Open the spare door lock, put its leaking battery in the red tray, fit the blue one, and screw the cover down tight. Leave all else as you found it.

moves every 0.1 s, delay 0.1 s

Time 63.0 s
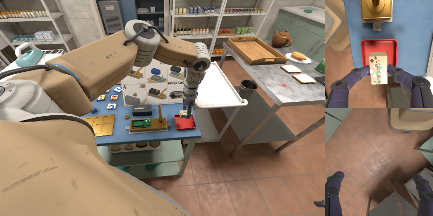C548 R642633252500600500426500567126t500426646i500574647e588594216 L531633359500600499490501600026t500521645i500479646e486542341 E542548

L498509500
hold
hold
hold
L500506499
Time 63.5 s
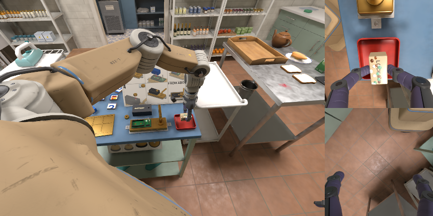C548 R642632252500600500426500567126t500426646i500574647e589594216 L530637360500600500490500600026t500521645i500479646e486543341 E542548

L500513499
L499518499
L498519499
L499517499
L499513499
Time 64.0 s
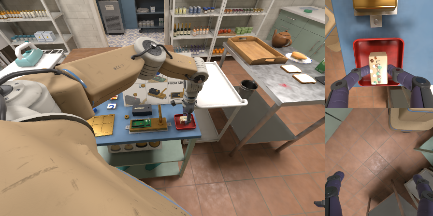C548 R642632252500600500426500567126t500426646i500574647e589594216 L531645360500600500490500600026t500521645i500479646e488549339 E542548

L499507499
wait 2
Lt500483494i500526490
Lt500494498i500509497
L499499499t500501500i500499500
L499497499t500503500i500497500
L499488500t500505500i500496500
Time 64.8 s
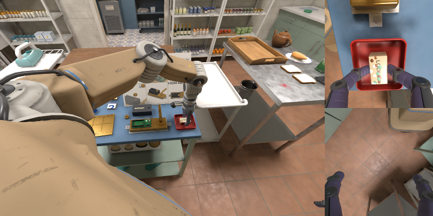C548 R642633252500600500426500567126t500426646i500574647e589594216 L531646360500600500490500600028t500522645i500478646e488550339 E542548

L499477500t500512500i500489500
L498467499
L495462499t500507500i500493500
L480468502499503500500
L462481505499505501500
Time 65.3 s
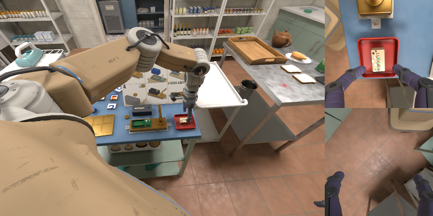C548 R642633252500600500426500567126t500426646i500574647e589594216 L530633360500600501490500600051t500534646i500467646e484541342 E542548

L450491507500507501500
L446498507500507500500
L446501507499507500500e450493511
L444501508499507501500
L445500508499508501500
